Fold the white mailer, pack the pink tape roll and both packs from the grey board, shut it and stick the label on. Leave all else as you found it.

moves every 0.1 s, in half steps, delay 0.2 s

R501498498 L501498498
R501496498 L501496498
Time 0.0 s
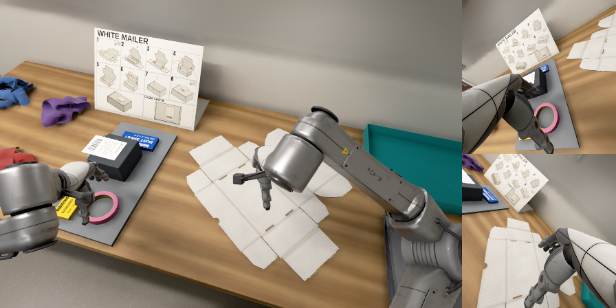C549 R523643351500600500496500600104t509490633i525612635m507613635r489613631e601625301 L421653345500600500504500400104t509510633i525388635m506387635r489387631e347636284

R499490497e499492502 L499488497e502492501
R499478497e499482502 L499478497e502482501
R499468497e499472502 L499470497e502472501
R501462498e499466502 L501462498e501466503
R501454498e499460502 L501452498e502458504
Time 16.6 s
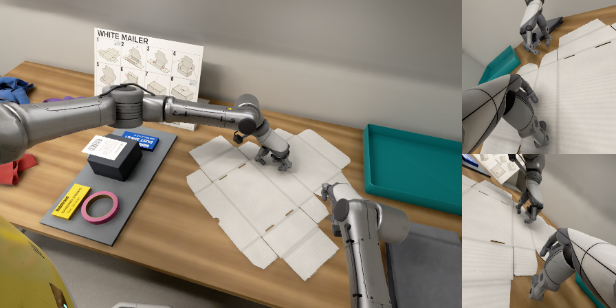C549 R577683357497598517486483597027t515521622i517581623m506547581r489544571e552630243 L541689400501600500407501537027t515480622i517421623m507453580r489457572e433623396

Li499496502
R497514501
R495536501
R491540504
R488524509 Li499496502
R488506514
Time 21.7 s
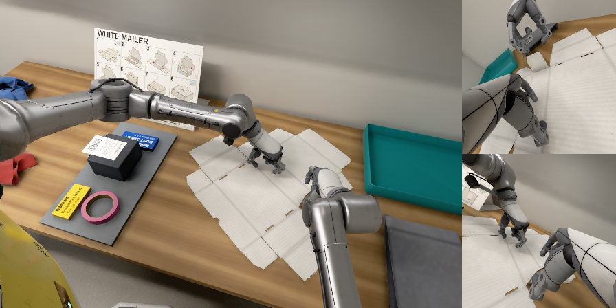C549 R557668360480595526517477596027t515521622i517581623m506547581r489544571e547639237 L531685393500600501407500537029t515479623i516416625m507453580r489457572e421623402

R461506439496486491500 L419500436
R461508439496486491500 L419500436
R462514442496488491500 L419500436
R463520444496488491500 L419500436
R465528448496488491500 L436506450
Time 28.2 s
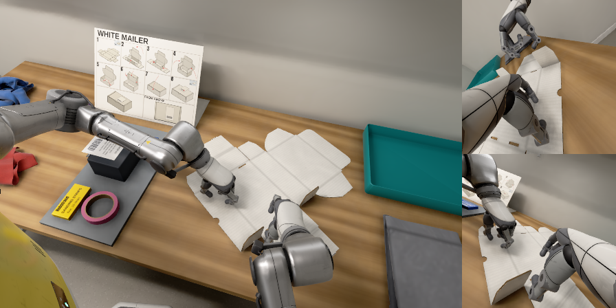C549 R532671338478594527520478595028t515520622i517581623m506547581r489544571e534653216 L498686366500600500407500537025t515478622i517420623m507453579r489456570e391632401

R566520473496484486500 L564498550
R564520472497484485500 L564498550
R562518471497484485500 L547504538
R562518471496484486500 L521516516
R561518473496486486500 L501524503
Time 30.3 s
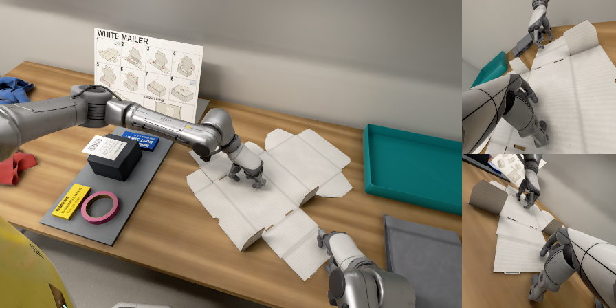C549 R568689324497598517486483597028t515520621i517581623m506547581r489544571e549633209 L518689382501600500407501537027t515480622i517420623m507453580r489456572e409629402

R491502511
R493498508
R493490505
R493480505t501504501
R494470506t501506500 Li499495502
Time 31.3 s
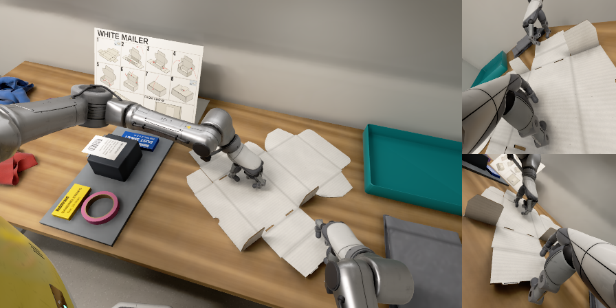C549 R566681327497599517486483597032t514516624i517581623m506547581r489544571e550632211 L518689382501600500407500537027t515480622i517420623m507453580r489456572e409629402

R481478521t502513498
R479484525t503514498
R478488527t503515498
R474492529 Li499494502
R473502531499496502500t501508500i500497500
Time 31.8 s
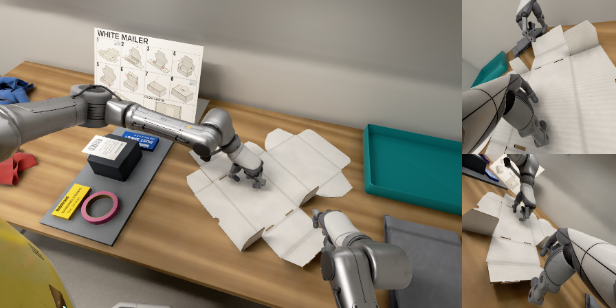C549 R563674331498599516485484598032t514516622i517581623m506547581r489544571e552630214 L518689382501600500407500537027t515480622i517420623m507453580r489456572e409628402

R472514530494486499500t500504501m500500499 Li498494502
R473522526488480498500t500508501i501490497m500500497r500500498
R475530520485478498500t501518499i503482493m500500496r500500497
R480540511486476497500t501518499i503482494r500500497
R490548497487476495500t501518497i504480492m500500497r500500497 Lt500498501
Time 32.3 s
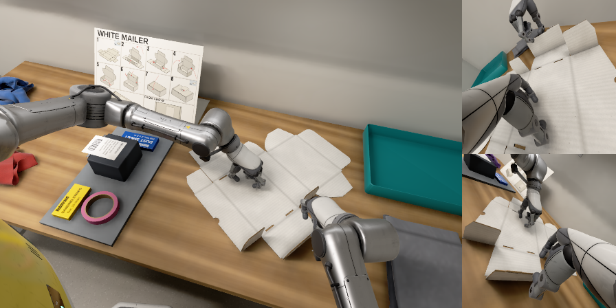C549 R556672338498600508475491596017t516527618i518573621m506547579r489544570e554628222 L518689382501600500407501537026t515478622i516419623m507453580r489456572e409629402

R496538491490482497500t499508501i502488498m500500497r500500497
R496512495t501516495i502487495m500500497r500500497 Lt500498501
R497508494t501516495m500500497r500501497 Lt500498501
R500508491t501519493i503483492m500500497r500501497
R501502489t501519493m500500497r500501497 Lt500499501
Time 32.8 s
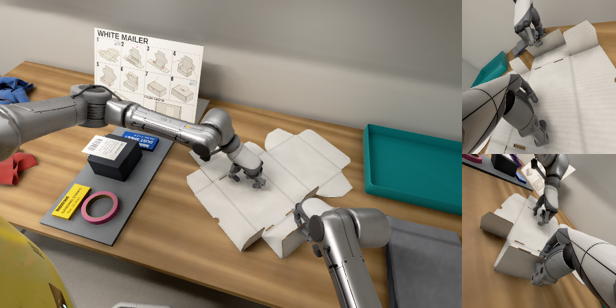C549 R554678337500600500460500592000t519541618i520559619m507547573r489544565e556626229 L518689382501600500407501537026t515479622i517419623m507453580r489456572e409629402

R502492488t501519493m500500497
R500480491t502521491i503482490m500501497r500501498
R496464500t503523490i503481489
R490454510498500499500t503524489m500501499r500502499
R481454521495500497500t503524488
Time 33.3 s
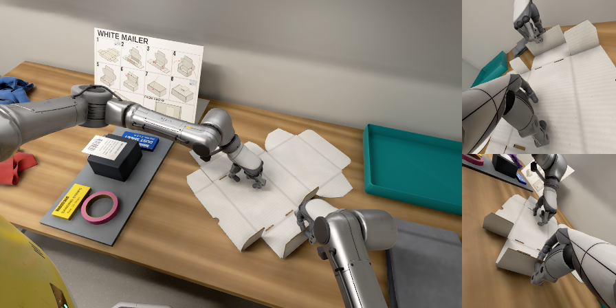C549 R555675335500600500460500592000t518542620i520557621m507548568r489545561e556624227 L518689382501600500407501537027t515479622i517420623m507453580r489456572e409629402

R472456533489502496500t503524487i504481487
R464462544479502493500t503524487
R457470551472500489500t503524487
R454478557471500486500t503525487 Li498493503
R454488557473502487500t503524487 Lt500498502
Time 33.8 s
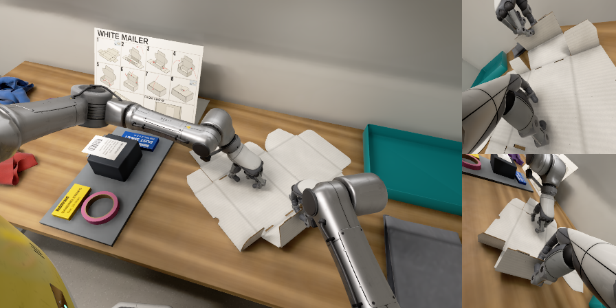C549 R550664342505599487460514591000t518542621i520557622m507548568r489547560e559618238 L518689382501600500407501537027t515479622i517420623m507453580r489456572e409629402

R455498555475502488500t503524487
R460506546478502490500t503524488
R467512538483502493500t503525488
R488506509497500498500t501513495i502489493 Lt500499501
R518494469515500506500t500500501i500499499
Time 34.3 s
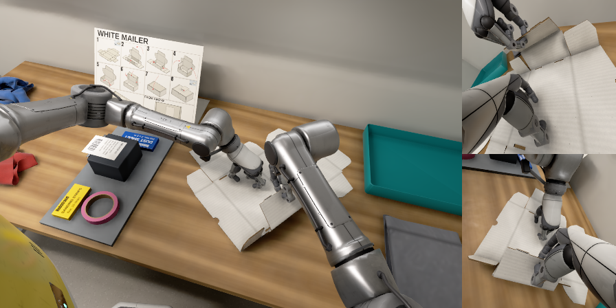C549 R540663355516592463463540584000t518541621i520558623m507548568r489547560e555611265 L518689382501600500407501537026t515479622i517419624m507453580r489456572e409629402

R540490442528502511500t500499500i500500499 Lt500500501
R548496435533502514500
R545504441533502514500t500499500i500501500
R539512448531502515500t500499500 Lt500500501
R533516459527500513500t499495500i499505500m500500501
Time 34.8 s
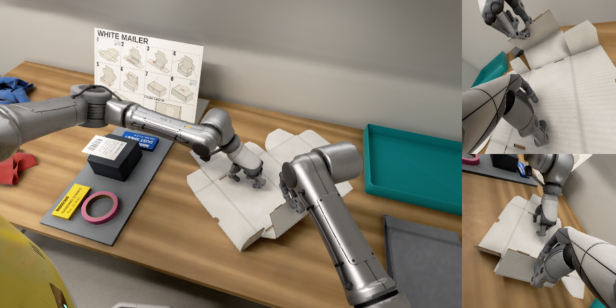C549 R546662346509598480461522589000t518539621i519559622m507548568r489547560e559614251 L518689382501600500407501537026t515479622i517419624m507453580r489456572e408629402

R525514468522500510500t499490501i499511501m500500502r500498505
R518486476515502506500t498489501i498512501m500499507 Li499494502
R513436485m500500506r500499506
R508430514502504501500t500498500i500502500m500500507r500499506 L496506500t500500501
R503474559499510502500t500497500i500503500m500499506 L496482500
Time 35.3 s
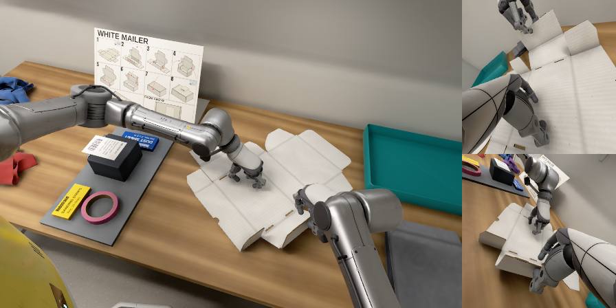C549 R553661338500600500461500592014t516529622i518571623m507548573r489545565e559620230 L518689382501600500407501537027t515479622i517420623m507453580r489456572e408629402

R499508591497514501500t499494500i499506500r500499503 L499470513t500501501
R495516601498516499500t499492500i499508500r500499502 L500476537499500497500t500501500i500502499
R494516600501518498500t499495500 L498488552497500494500t500500499i501505498
R494516600502518497500t500499500 L498492556497500494500t500500499
R495522594502518497500 L501492556499500495500i500503499
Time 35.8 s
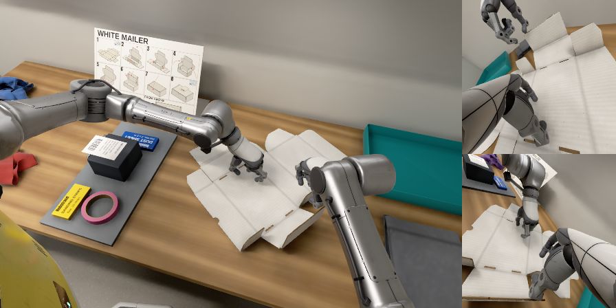C549 R554658357498600499471501596026t515521622i517579624m507547580r489544571e559618245 L518685388502600499407502537029t515479623i516415625m507453580r489456572e408626404

R497532586502516497500 L502494557499500495500i500501500
R499548566504512498500 L502496557499500495500
R500566541503508499500 L501496556498498492500
R498582520 L502494554
R499594506502502497500 L501494556499500495500
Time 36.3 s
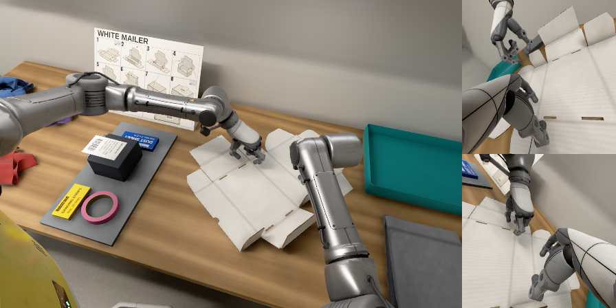C549 R554668380499600499484501599027t515521622i517581624m507547580r489543571e551621267 L519684404507600497407508537027t515479622i516419624m507453580r489456572e407622406

R498586499 L503494555497500494500
R499558497 L503496555499500495500
R498536496 L503494552499500495500
R499526495 L500494548499500495500
R500518496 L499496534500500496500
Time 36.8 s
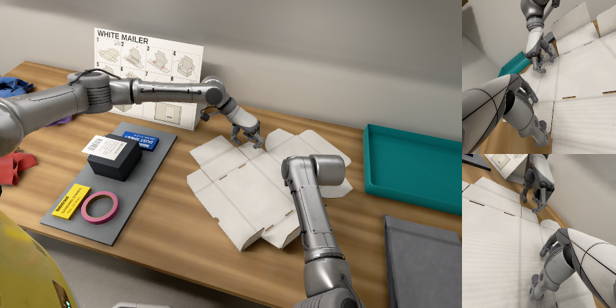C549 R554688382499600499485500599027t515521622i517581624m507547580r489543571e543629271 L520683420513599494408514536027t515479622i516419624m507453580r489456572e409620406

R499516495 L501496514
Rt500500501
hold
hold
Rt500500502i499501502
